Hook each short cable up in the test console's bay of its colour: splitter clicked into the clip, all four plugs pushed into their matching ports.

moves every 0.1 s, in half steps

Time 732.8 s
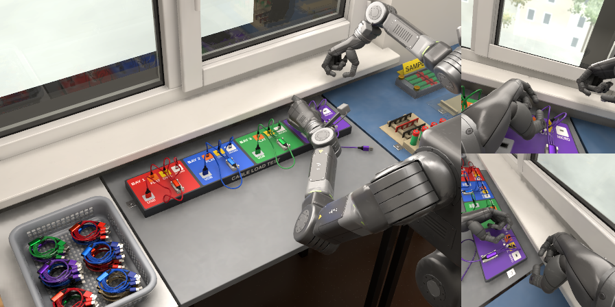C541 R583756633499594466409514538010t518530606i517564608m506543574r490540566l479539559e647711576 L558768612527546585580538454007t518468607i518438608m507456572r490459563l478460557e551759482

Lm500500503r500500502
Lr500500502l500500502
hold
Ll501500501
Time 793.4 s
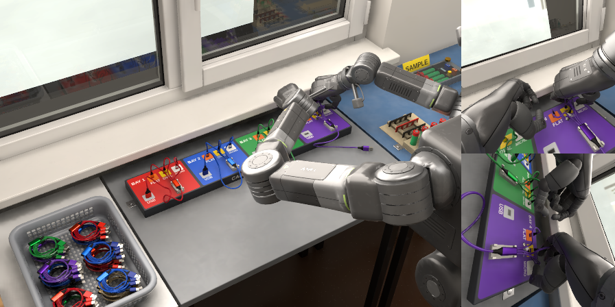C541 R570776621503593535400500509010t518530606i517564608m506543574r490540566l479539559e660738568 L550765607527587541543527414005t518467607i518438608m506457574r490460567l478461559e520726492

R502514498
hold
R500498498
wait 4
R502498500
R502498502
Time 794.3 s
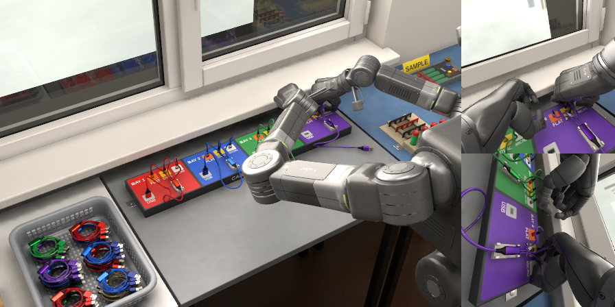C541 R570778621503594535400500509010t518530606i517564608m506543574r490540566l479539559e660738568 L550765607527587541543527414005t518467607i518438608m506457574r490460567l478461559e520726492

hold
hold
hold
Rt500505500i501495500
hold
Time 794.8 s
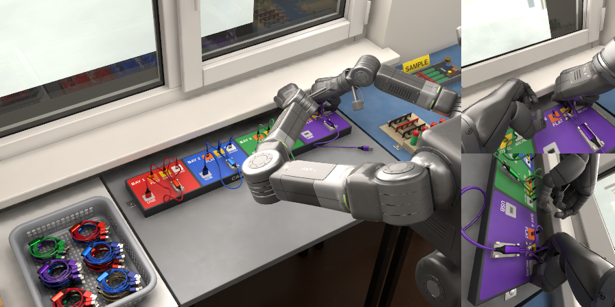C541 R570778622503594535400500509006t518532606i518562608m506543574r490540566l479539559e660738568 L550765607527587541543527414005t518467607i518438608m506457574r490460567l478461559e520726492

Ri501495500
Ri500495500
Rt500501500i500495500
Rt500501500i500495500
